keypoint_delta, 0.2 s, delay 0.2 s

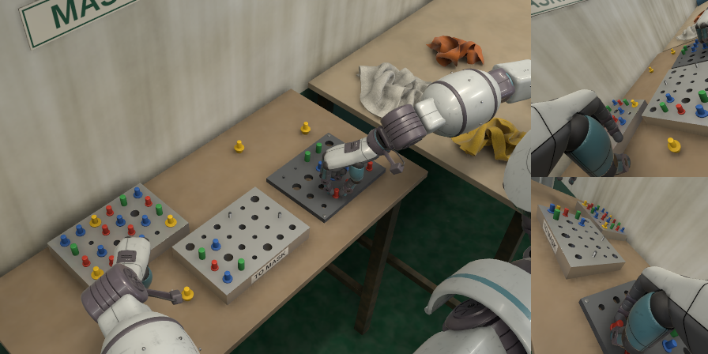R 196 1174 1087, -6 100 1, -98 -6 19, 0, tips 21 42 153, 24 71 155, 8 54 90. L -236 1087 753, -3 97 23, 13 23 -96, 11, tips 21 -36 153, 23 -80 155, 9 -54 93. Base. Camera 2031, 1 72 69, 100 -1 0

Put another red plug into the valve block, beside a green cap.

R500492500504501499496500501t500504499i501496499m500500495 L500500500501501496499499504t500500500i500500500m500500500 B500500500
